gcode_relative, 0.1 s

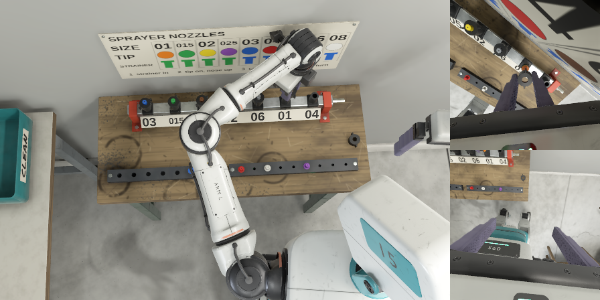R 300 -100 494, 0 0 -100, 0 -100 0, 128. L 538 144 163, -1 0 -100, 80 -60 -1, 30. Base. Camera 46 279 1399, 25 2 -97, 6 -100 -1

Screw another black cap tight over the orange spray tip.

T2 G91 G1 X0.8 Y0.7 Z-9.7 A0.0 B0.0 C0.0 S20.6
